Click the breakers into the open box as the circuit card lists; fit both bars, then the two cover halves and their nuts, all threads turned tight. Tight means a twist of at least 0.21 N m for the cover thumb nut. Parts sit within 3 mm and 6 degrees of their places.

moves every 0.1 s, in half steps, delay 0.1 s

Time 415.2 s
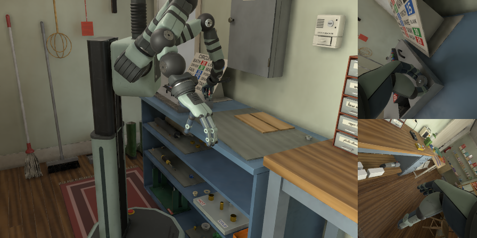C520 R514581441500600500569500428081t513490603i518589604m503590605r489590602e502496511 L545626698500600500535501406021t513477604i520443605m505446605r492466553e532518656

L500502502498588498500t501485496i499508498m500508497r500500498
L498502502498602498500r500500498
L500502500500602498500t501483495m500509497r500500498
L500502500500594498500t501480493i499510497m500510496r500500498
L500502498500582498500t501479493i499511497m500511496r500500498e451476564
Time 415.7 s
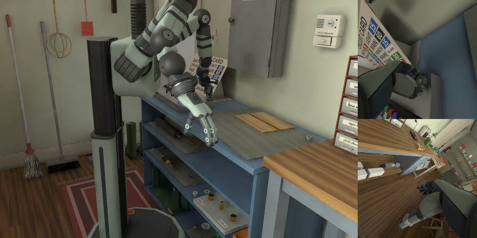C520 R514581442500600500569500428081t513490603i518589604m503590605r489590602e502496512 L545626698500600500456500410020t513477604i520443605m505445605r492466551e528513660

L500502498500576500500r500500498
L500500498500574500500t501480493r500499498
L500500498500574500500
L500500498498576500500
L500500496498588498500
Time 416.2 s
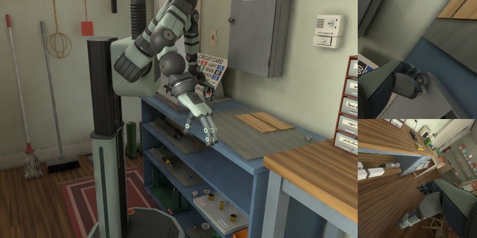C520 R514580442500600500569500428081t513490603i518589604m503590605r489590602e502496512 L545626699499600500405499469020t512477604i521443605m505446605r492465548e512513682

L500500496500600498500r500499499
L500500496500604498500
L500500496498608498500
L498500496498608500500
L498500494500608500500
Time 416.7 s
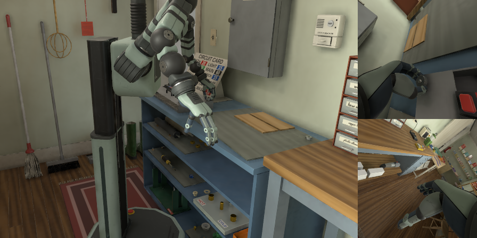C520 R514580442500600500569500428081t513490603i518589604m503590605r489590602e502496512 L546626698500600500422500562020t512477604i521444605m505446605r492464547e510523691

L496500494500606498500
L496498494500604500500
L496498496500604500500
L494498496500602500500t504479493i498510497m500511495
L494498496500568500500
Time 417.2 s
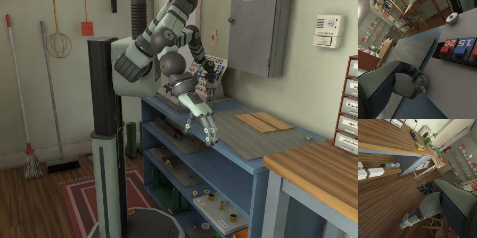C520 R514580442500600500569500428081t513490603i518589604m503590605r489590602e502496511 L546626698501600500511500599020t511477604i520444605m505446605r492464547e517536690

L494498498500528502500
hold
hold
L496500498500500500500
hold
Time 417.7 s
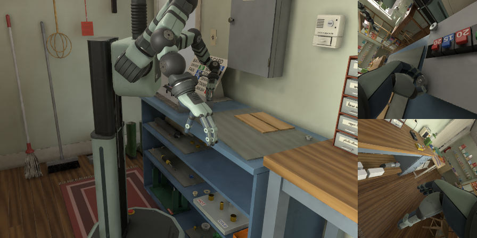C520 R514580442500600500569500428081t513490603i518589604m503590605r489590602e502496512 L546626698500600500525500597020t513477604i520444605m505446605r492464547e519539690

hold
hold
L498500498500500500500
hold
hold
hold
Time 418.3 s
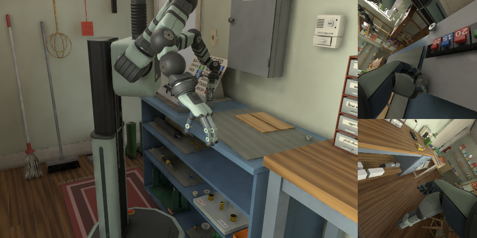C520 R514580442500600500569500428081t513490603i518589604m503590605r489590602e502496512 L546626698501600500526500596020t513477604i520444605m505446605r492464547e519539690

hold
L494498498500494500500t501488497i499506499m500506498
L492498501500486502500t500499500i500501500m500501500
L494498500500470502500t500501500i500499500m500499500
L494500500500452500500
L496500500500426500500i500499499m500500499
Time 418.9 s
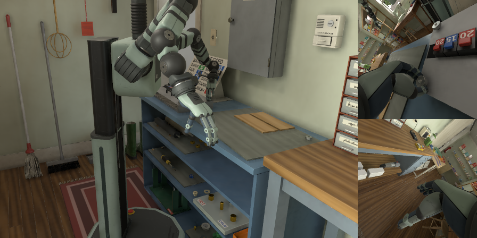C520 R514581442500600500569500428081t513490603i518589604m503590605r489590602e502496512 L546626698500600500515500599023t512479605i520443605m505444606r492464547e517537690

L498500500500404502500t501500500i500498500m500500499
L498502500500394502500t501502500i500497500m500499499
L498502500502396500500i500498500
L498502500502396500500i499500500
L498500500502394502500i500502500
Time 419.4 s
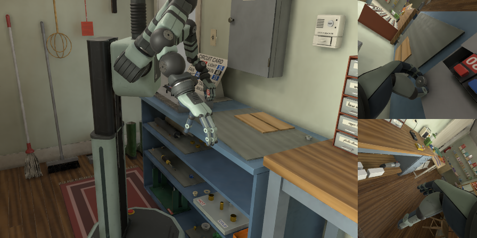C520 R514580442500600500569500428081t513490603i518589604m503590605r489590602e502496512 L545626698500600500426500567028t513481605i520440605m506442605r492464547e510522690

L498500500502396502500
L498502498502398500500
L498502498502400500500m500501500
L498502500502404500500
L498500500502410500500m500502500
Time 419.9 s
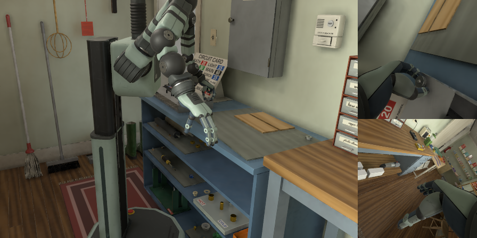C520 R514581442500600500569500428081t513490603i518589604m503590605r489590602e502496512 L545626698499600500403499475027t513481604i520441605m506441605r492464547e513513681

L498500500500420500500
L498502500500424500500e544488426
L498502500502422500500i499501500e541496431
L498502500502418500500
L498502500500412500500i499502500
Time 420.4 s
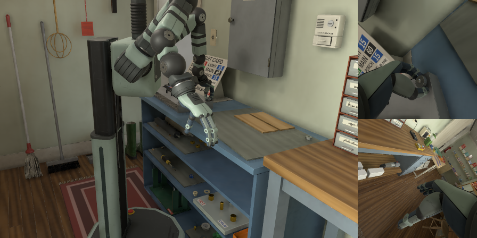C520 R514581442500600500569500428081t513490603i518589604m503590605r489590602e502496512 L545626698500600500448500415027t513481604i520441605m506442605r492464547e526513663

L498502500500402502500
L498500500502394502500
L498500498502394500500
L498502498500414500500
L498502500500456500500i501501499m500499500
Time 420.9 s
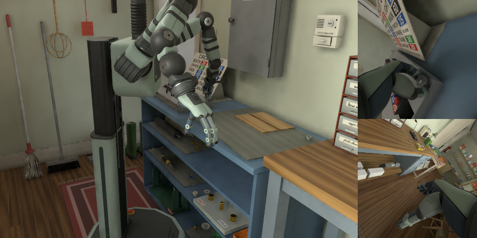C520 R514581441500600500569500428081t513490603i518589604m503590605r489590602e502496512 L546625698500600500537500407026t513481604i519442605m506443605r492464547e532518657

L498502500500488500500
hold
hold
hold
Lt500498500i499498501m500501500r500502508
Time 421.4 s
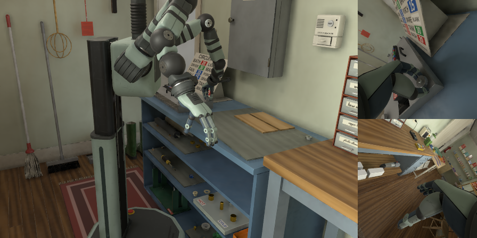C520 R514581441500600500569500428081t513490603i518589604m503590605r489590602e502496512 L545625698500600500548500412027t513481604i521442604m506442605r492464547e532519657

Lt500495500m500505500
L498502500500502500500
Lt499495500i500499500m500505500
Lt500493498i500504499m499503498
L500502500500504500500t501479493i499510497m499509495r500500498
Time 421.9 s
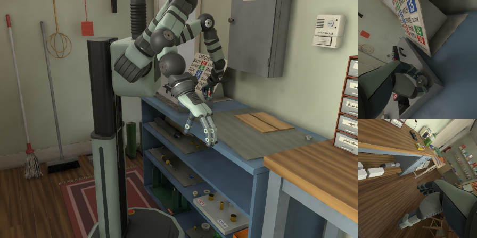C520 R514581441500600500569500428081t513490603i518589604m503590605r489590602e502496512 L545625698500600500547500412023t513479605i520441605m506445606r492466555e532519657

L500502500500524500500t503468485i498516495m499515492
L498502502500546500500t503469487r500500497
L498502502500566498500t502477492i499511498m500511496
L498502502498580498500t502476490i499511497m500512495r500500498
L498502502498586500500t501477491r500500498
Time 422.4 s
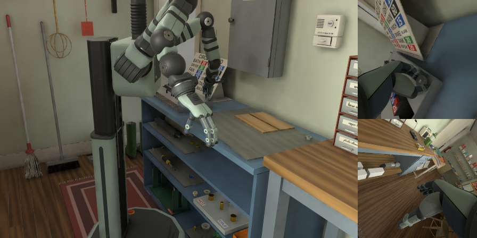C520 R514581441500600500569500428081t513490603i518589604m503590605r489590602e502496512 L545626698500600500500500400020t514476604i520443605m505445605r492466552e530515656

L500502502500586500500t502474489i498513496m500513494r500500498
L500502502500584498500t501476490i498512497m499512495r500500498
L500502500500582498500t501477491i499511497r500500498e458478557
L500502500500576498500r500499498
L502502500500568500500t501478492r500499498
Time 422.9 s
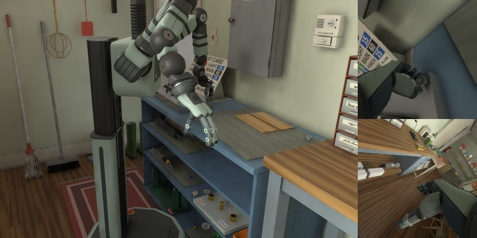C520 R514581442500600500569500428081t513490603i518589604m503590605r489590602e502496512 L545626698500600500430500429019t514476604i520443605m504445605r492466549e521512670

L502502500500564500500t501476491i498512497m501512495
L502502500500564498500t501478492i498511497m501511496r500499499
L502502500498564498500t501474489i498512496m501512494
L502502498498564500500m500513495r500499499
L500502498500566500500
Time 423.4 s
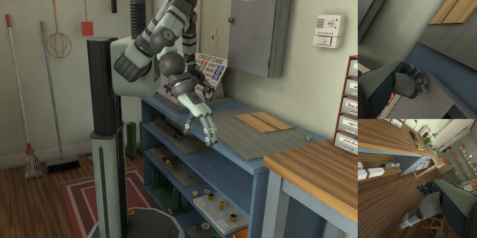C520 R514580442500600500569500428081t513490603i518589604m503590605r489590602e502496512 L545626698500600500402500481020t513477604i520443605m506445605r492464547e511514685

L500500498500566500500m499512495
L500500498500564498500t502477491i499510497m499511495
L500500498500564498500t502475490i499511497
L500500498500564500500t502472488i498512496m500513494
L500500498500562500500t501477491i498510497m500511495
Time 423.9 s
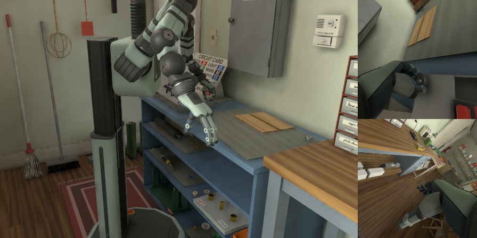C520 R514580442500600500569500428081t513490603i518589604m503590605r489590602e502496512 L545626698500600500407500537020t513477604i520443605m504446605r492464547e509519689

L500500496500562500500
L500500496500562500500m500510496
L498500496498562498500t500475490i499511497m500511495
L498500496498564498500t500472488i499513496m500512495
L498500496500564500500t500469486i499515495m500514494
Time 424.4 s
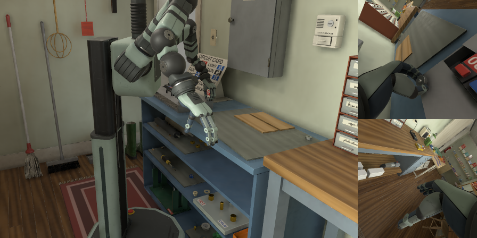C520 R514580442500600500569500428081t513490603i518589604m503590605r489590602e502496512 L546626698500600500444500583020t515477604i519443605m504446604r492464547e512526691

L496500494500562500500t501468485i499516495
L494498494500542500500i499517494
L492498495500518502500
hold
L496498498500498498500
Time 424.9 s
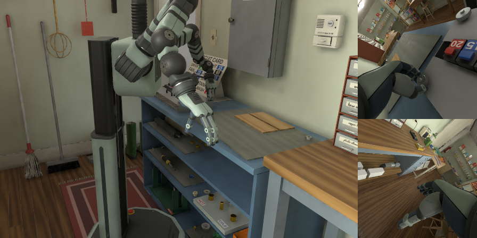C520 R514580442500600500569500428081t513490603i518589604m503590605r489590602e502496511 L546626698500600500479500598017t514476604i519442605m504449604r492464547e515532691

hold
hold
L496500496
hold
Lt499479492i499512497m500507497
L492498495500498504500t500495499i500503500m500502500
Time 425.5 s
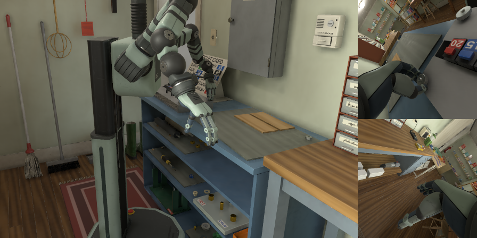C520 R514580442500600500569500428081t513490603i518589604m503590605r489590602e502496511 L546626699501600500478500598017t514475604i520442605m504449604r492464547e514533692

L491498493500488504500t500501500i500499500m500499500
L489498493500470504500
L490498495500446502500t500499499i500499499m500499499
L492500495500418502500t501499499i500498500
L494500496500400502500t502500499i500497500m500498499
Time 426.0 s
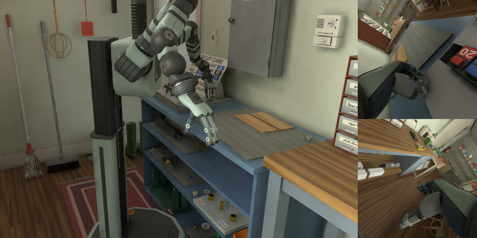C520 R514580442500600500569500428081t513490603i518589604m503590605r489590602e502496511 L546625698500600500450500587024t513479604i520441605m503445605r492464547e513528691

L496500498502392502500
L496502500502402500500i500500501
L496502500502444500500t500500501i500499500m501499500r500501502
Lt498502501m502498501r500502509
Lt498497500i500501499m502501500r500502508
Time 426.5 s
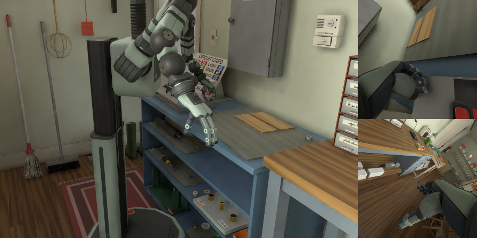C520 R514581441500600500569500428081t513490603i518589604m503590605r489590602e502496512 L545625698499600500405499530028t514480604i520438605m504442605r492465549e510518688

Lt498501500i500502500m501498500
Lt499498500i500501500m500499500r500500502
L500504502t500497500i500503500
Li500504500
L500504502t500496500
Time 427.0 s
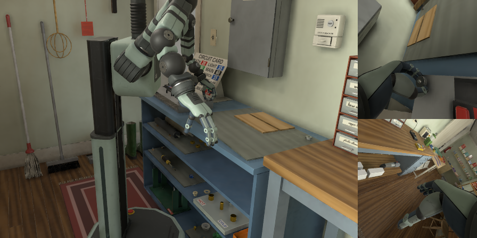C520 R514581442500600500569500428081t513490603i518589604m503590605r489590602e502496512 L545626698499600501405499530025t513478604i520440605m505440605r492466555e510518688

Lt500500501i500499500
Lt501486496i499505499m500507498r500500499
Lt503473489i499512496m500513495r500500497
Lt504466484i498517495m499516494
hold
Lt504468484i497518494m499515494r500500498
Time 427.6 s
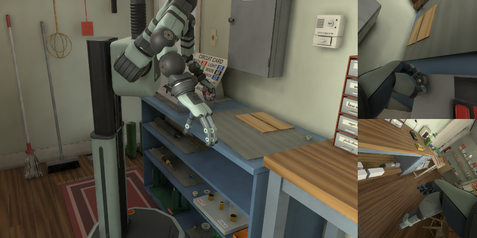C520 R514580442500600500569500428081t513490603i518589604m503590605r489590602e502496512 L545626698499600500405499530019t513475604i520442605m505444604r492466553e510519688

Lr500500498
L502500500500502500500r500500498
Lt504468484r500500498
hold
L502500500500504498500r500499498
L502500500500514498500
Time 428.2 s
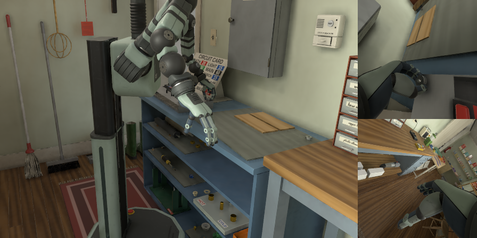C520 R514581442500600500569500428081t513490603i518589604m503590605r489590602e502496512 L545626698499600500405499531019t513475604i519442605m504445604r492466549e510519689

L502500500500526498500
L502500500500532500500
L502500498500532500500t502468484m501513495r500499499
L500500498498532498500
L500500496498534498500t498467484m501511495
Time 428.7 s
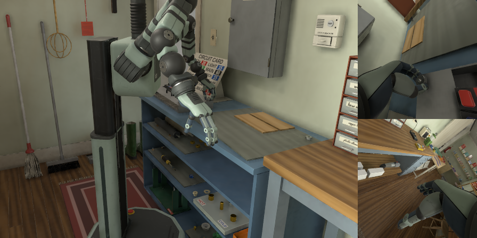C520 R514580442500600500569500428081t513490603i518589604m503590605r489590602e502496512 L545626699499600501414499552018t517475604i519442605m503446604r492465548e511521689

L500500496500534500500
L498500496500534500500
L498500494500534500500t494468484i499519494r500499499
L498500494500530500500
L498500494498524500500t492468484
